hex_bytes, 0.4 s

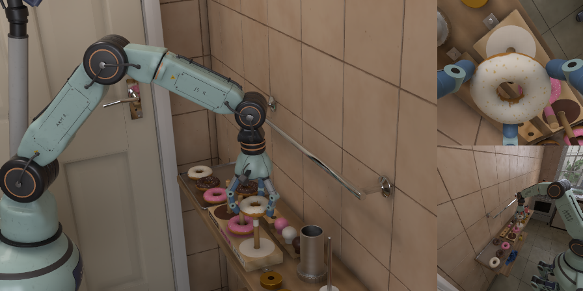R 42 748 1316, 0 100 0, -66 0 75, 79, tips 0 -47 146, 41 24 147, -41 24 147. Base. Camera 903, -3 40 91, 100 7 0

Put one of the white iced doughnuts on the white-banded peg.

7F97F9BEA7F68048008D68008008008008008007F27FC800800800800
